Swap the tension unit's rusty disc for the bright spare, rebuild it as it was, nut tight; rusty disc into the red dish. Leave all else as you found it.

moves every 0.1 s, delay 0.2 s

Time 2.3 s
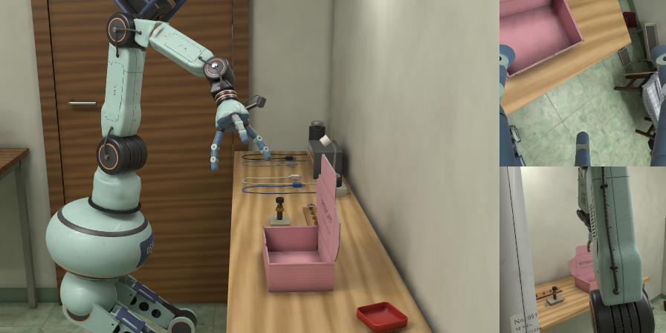C515 R498594621526574438422478442142t500418647i571541647m429541647e412521707

B515460500
B515460500
B514461500
B514461500
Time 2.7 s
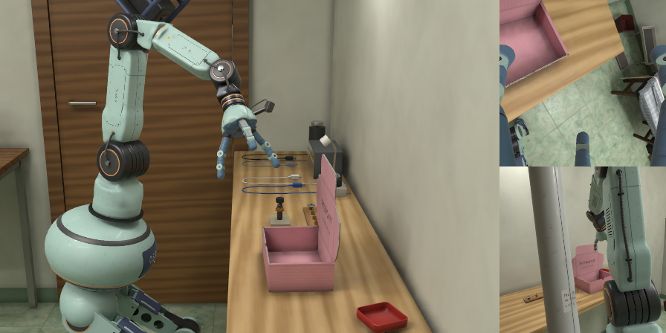C515 R503594605526574438422478442142t500418647i571541647m429541647e417521689

B514461500
B515460500
B515461500
B514462500
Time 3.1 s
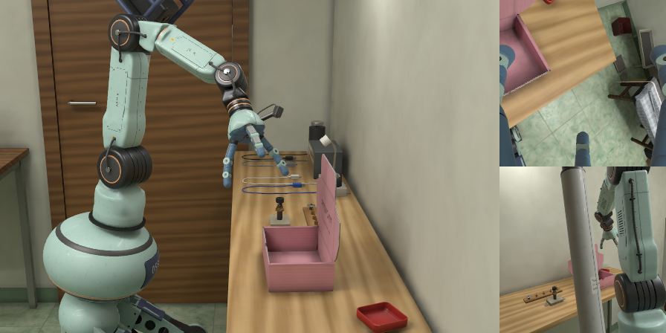C515 R509594585526574438422478442142t500418647i571541647m429541647e422521672

B514463500
B513464500
B513464500
B513466499
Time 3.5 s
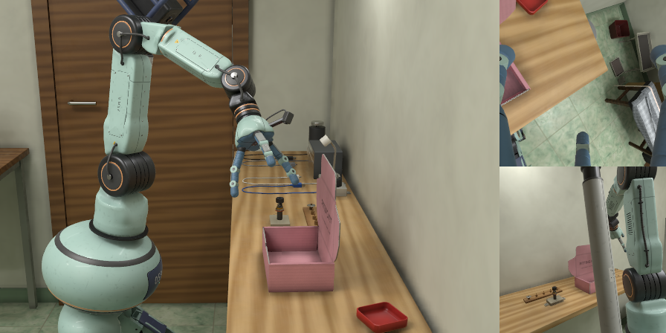C515 R513594571526574438422478442142t500418647i571541647m429541647e427521655

B512467499
B511470500
B511471500
B510473500
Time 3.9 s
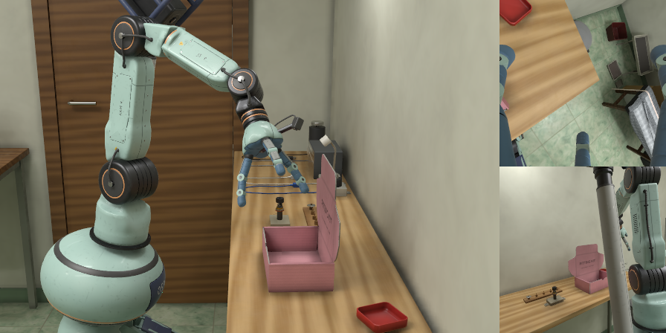C515 R517594556526574438422478442142t500418647i571541647m429541647e431521640

B509475500
B508477500
B508479500
B507481500
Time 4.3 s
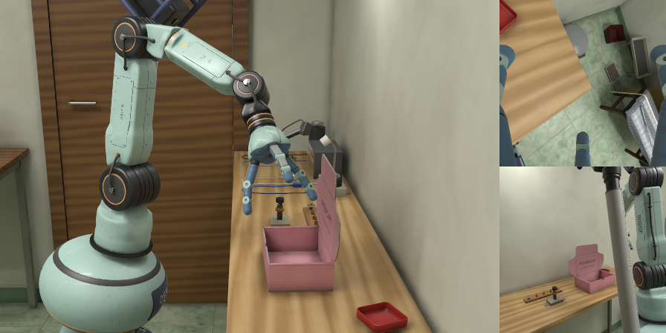C515 R520594543526574437422478442142t500418647i571541647m429541647e434521628

B506483500
B505486500
B505488500
B504491500
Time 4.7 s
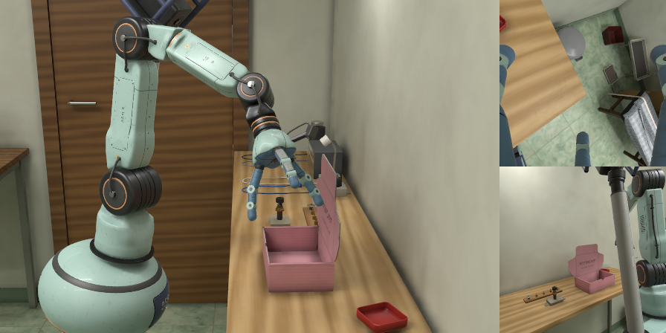C515 R522594536526574438422478442142t500418647i571541647m429541647e436521621

B503493500
B501496500
hold
hold
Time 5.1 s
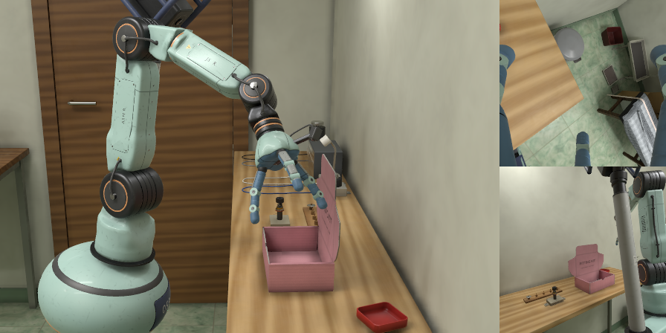C515 R523594533526574438422478442142t500418647i571541647m429541647e437521617

hold
hold
hold
hold
hold
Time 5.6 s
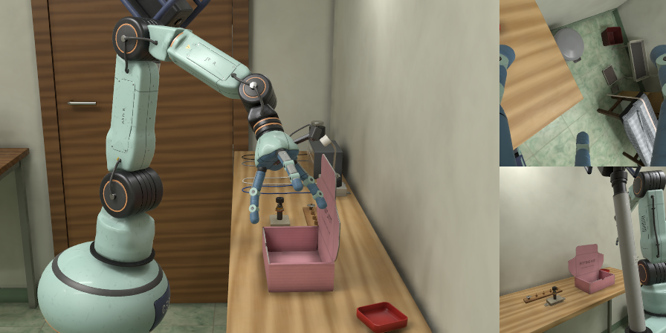C515 R523594533526574437422478442142t500418647i571541647m429541647e437521618

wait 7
R499502510502499499500t500511500i491495500m509495500
R498504522503499497500t500512500i490494500m510494500
R496506535505498496500t500511500i490495500m510495500
R495509544507497495500t500507499i491495499m509495499
R495510548509496494500t500506500i491495500m509495500
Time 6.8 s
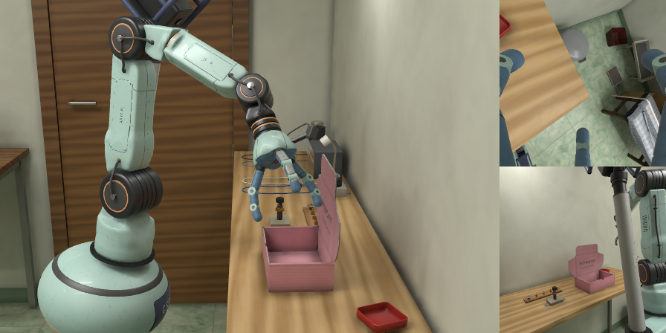C515 R522596545531576442422485439123t500431647i560535647m440535647e431520620

R495510550509495494500t500505500i491494500m509494500
R495510552510494494500t500506500i490494500m510494500
R495511553510493494500t500507500i490494500m510494500
R496511552511492495500t500508500i490495500m510495500
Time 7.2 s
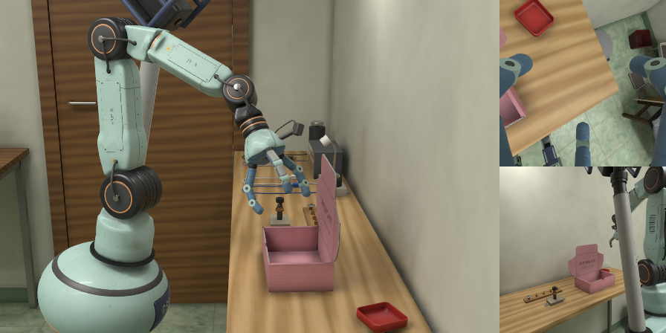C515 R519600567542579455426500432101t500438647i549528647m451528647e417521622

R498510553511492495500t500508500i496498500m504498500
R499510553511491495500t500508500i496498500m504498500
R499510553512491496500t500508500i497498500m503498500
R499510553512491497500t500504500i500499500m500499500
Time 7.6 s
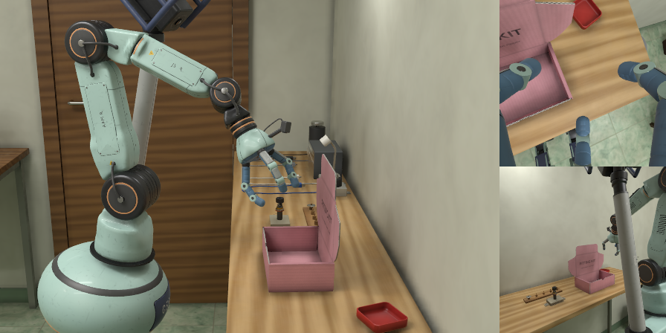C515 R518605590552581473436516425084t500448647i542524647m458524647e406523618

R500510553512490498500t500504499i490494498m510494498
R501510554512490498500t500504500i499499500m501499500
R502510553512490499500t500508499i491495498m509495498
R503510553512490501500t500502501i503502501m497502501
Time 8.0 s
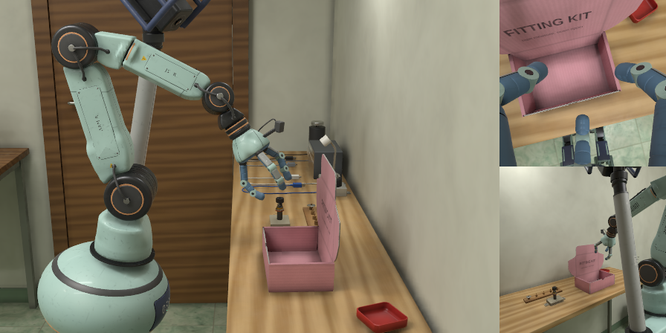C515 R518609613557582494447530421072t500453646i537521646m463521646e402524609

R504510554512491502500
R505510554511491502500t500498500
R505509554511491503500
R505509554510492504500
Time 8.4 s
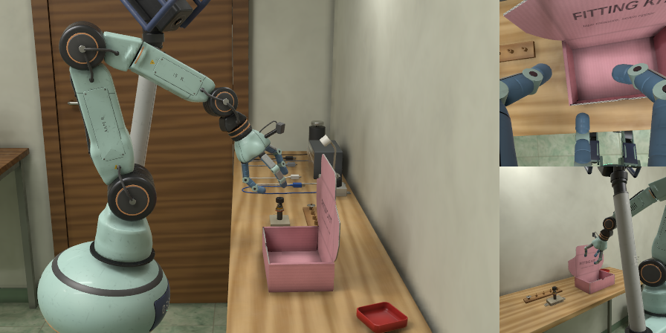C515 R518612634554583512455540420074t500455647i539522647m461522647e410522601

R506509555510493504500
R506509555510494504500
R507509554509495503500
R507509553508495503500
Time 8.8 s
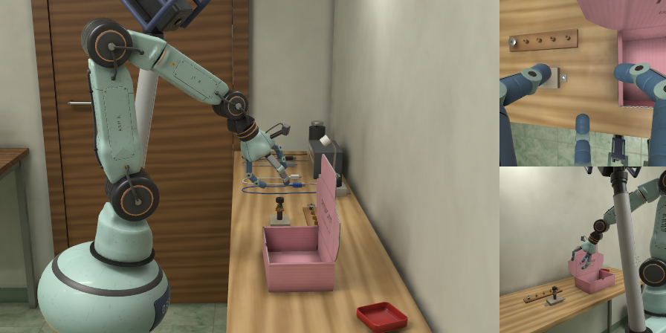C515 R520616657547584528460548422075t500455646i539522647m461522647e425521601

R507509554508496503500
R507508552508497503500
R506508550508498503500
R505507541507498502500
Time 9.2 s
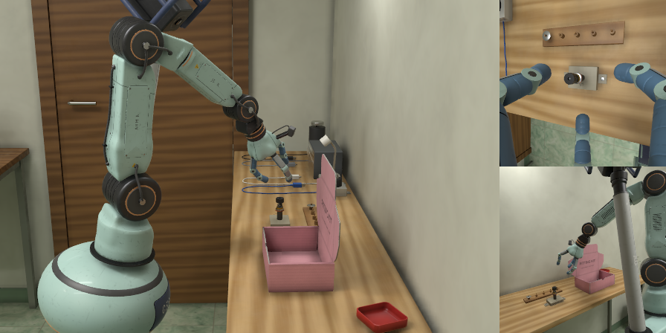C515 R523620682541582540461555426075t500455646i539522647m461522647e440521608

R504505530505499502500
R501503515
R500501506
hold
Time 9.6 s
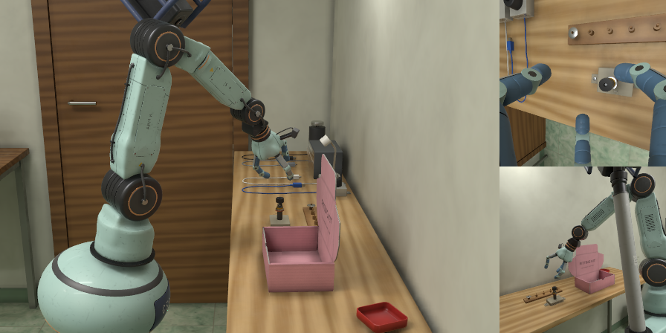C515 R523622693538581545460558429075t500455646i539522647m461522647e448522614

hold
R500506500496499503500t500505496i495497494m505497494
R501512500491498507500t500511492i489494487m511494487
R501515501488498509500t500513487i489494487m511494487
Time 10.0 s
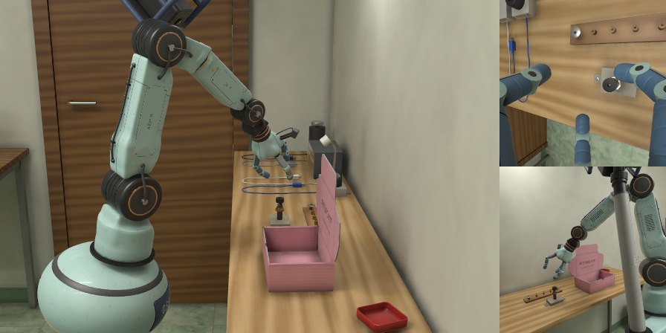C515 R523624693535584542459554426068t500458644i536521644m464521644e449523615

R501516500487497510500t500511490i490495491m510495491
R501516500486497510500t500508494i495497496m505497496
R501516500487498510500
R501517501487498510500t500503499i497498499m503498499
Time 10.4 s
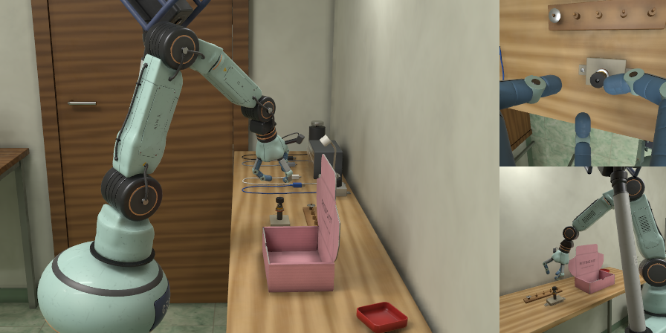C515 R523631692521595525456531416041t500472633i525515633m475515633e458525623

R501517501487497510500t500499502i497498499m503498499
R501517502487497511500t500499502i490494496m510494496
R501518501488497510500t500502499i499500500m501500500
R501520501492498507500t500503498i501500501m499500501
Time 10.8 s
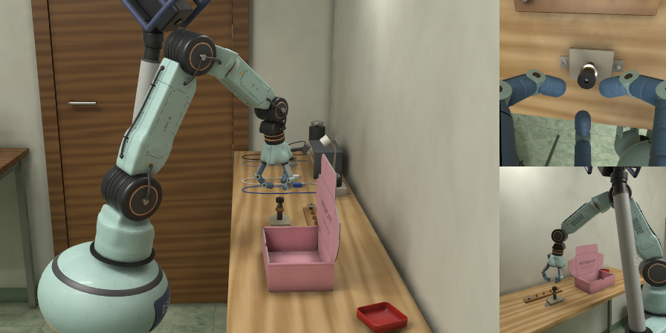C515 R523639692505600506457507410033t500472635i519511631m481511631e467531633

R500521501496500503500
R499518500499500501500i502501501m498501501
R500513500
R500507500
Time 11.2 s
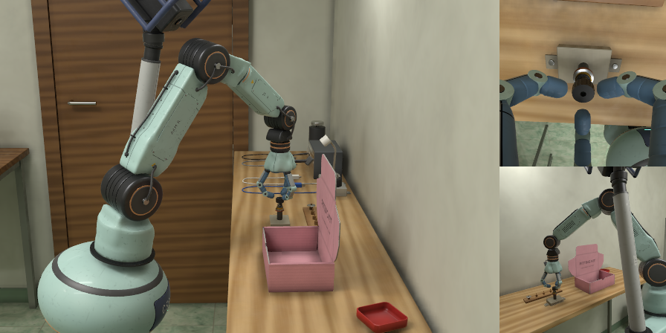C515 R523646692500600500458500409034t500475632i522512632m478512632e473536639

R500503500
hold
hold
Rt500505500i496498500m504498500
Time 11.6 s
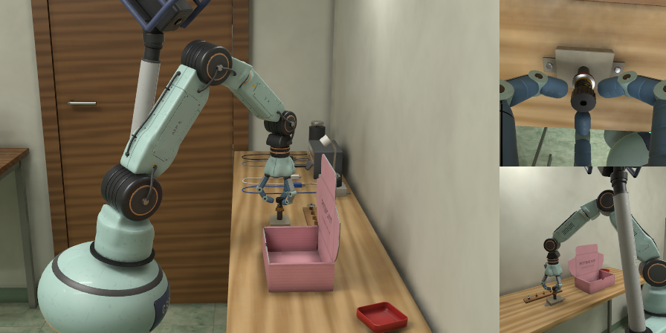C515 R523649692500600500458500409035t500475632i522513632m478513632e474536640

R501500499500499500500
Rt500505500i496498500m504498500
R501500500500499500500t500503500i496498500m504498500
Rt500503500i496498500m504498500
R500500500500499500500t500503500i496498500m504497500
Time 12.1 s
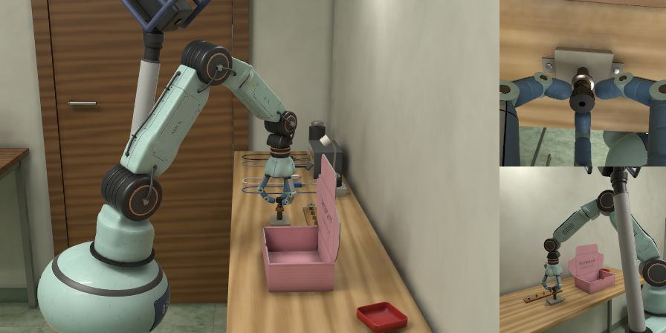C515 R523649692500600500459500409026t500480632i518511632m482511632e474536639

R500500500500498500500t500503500i496497500m499500500
R500500500500495500500t500499500i500499500m501499500
R500500500500477500500t500503498i495497496m506497496
R500500500500457499500t500506496i491495493m511494493
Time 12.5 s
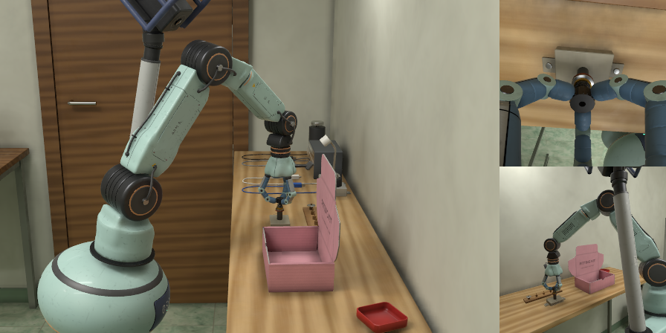C515 R523648692500600500462500408020t500482633i515509633m483510633e474536639

R500500500499448499500t500508495i490493492m512494492
R499499500499447500500t500506496i492494494m510496494
R499499500499447500500t500507495i492493494m513496493
R499499500500446499500t500508495i491492493m514495492
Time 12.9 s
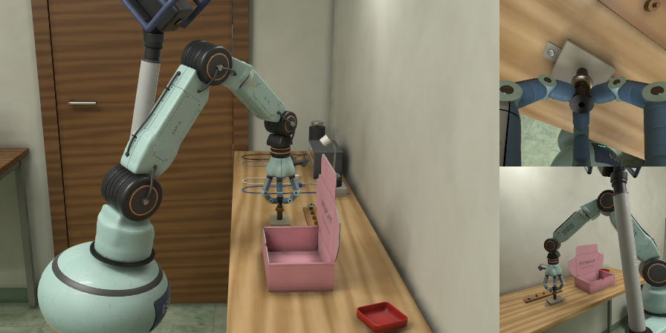C515 R524649692500600500523500403018t500483632i513509631m484507632e474536640

R499499499500446499500t500509494i489492492m515494491
R500499499499446500500
R500499500499445500500i487493491m513494490
R500499500500446500500i487494491
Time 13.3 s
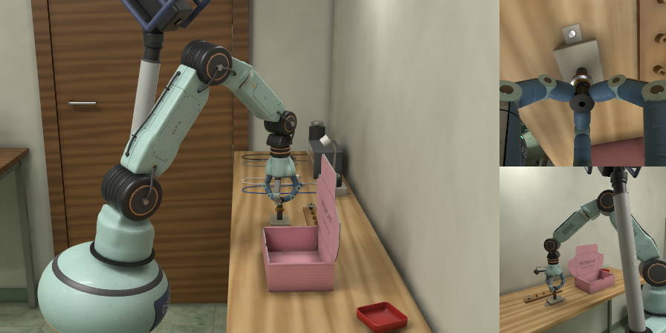C515 R523649692500600500591500459017t500483632i515507632m486508632e474536640

R500499499500447499500
R500499499499447499500
R500499499499446499500
R501499499499446500500
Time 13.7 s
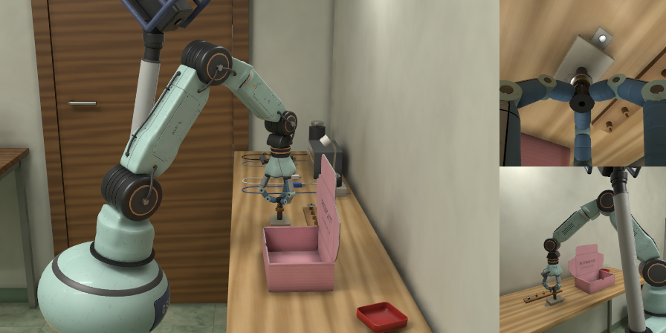C515 R523648692500600501596499528017t500483632i515507632m486508632e474536639

R501499499499446500500
R501499499500447499500
R501499499500446499500
R501499499499447499500
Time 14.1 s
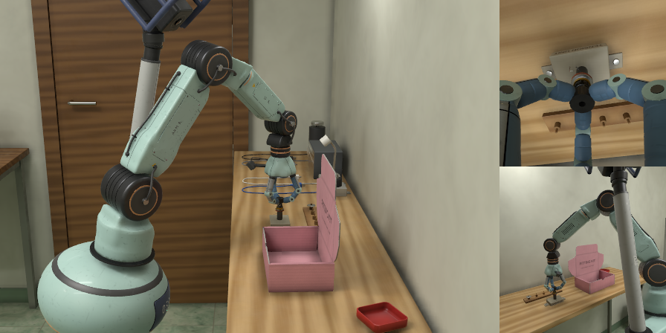C515 R523648692500600500545500589017t500483632i515507632m486508632e474536639

R501499500499446499500
R501499500500446499500
R501499500500446499500
R501499500500447499500m512492490
